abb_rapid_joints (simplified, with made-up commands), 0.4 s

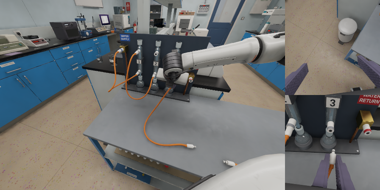R joints 124 51 -126 116 -116 86 -70, 526 -365 180, 47 -48 -74, -72 -70 0, 15. L joints 152 64 -111 114 -71 95 -132, 416 300 362, 42 0 -91, 0 -100 0, 128. Torso joints 280. Base. Head -22 39. Camera 149 -32 500, 72 -29 -64, -37 -93 0
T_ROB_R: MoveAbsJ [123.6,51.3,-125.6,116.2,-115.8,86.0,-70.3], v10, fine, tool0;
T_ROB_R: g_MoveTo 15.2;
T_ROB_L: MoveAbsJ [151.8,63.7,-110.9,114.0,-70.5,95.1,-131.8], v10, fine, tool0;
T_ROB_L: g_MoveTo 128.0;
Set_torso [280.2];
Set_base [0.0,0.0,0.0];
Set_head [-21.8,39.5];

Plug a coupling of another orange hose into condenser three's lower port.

T_ROB_R: MoveAbsJ [121.8,55.0,-123.9,110.7,-118.4,80.0,-82.2], v150, fine, tool0;
T_ROB_R: g_MoveTo 0.0;
Set_base [0.2,-0.1,0.0];
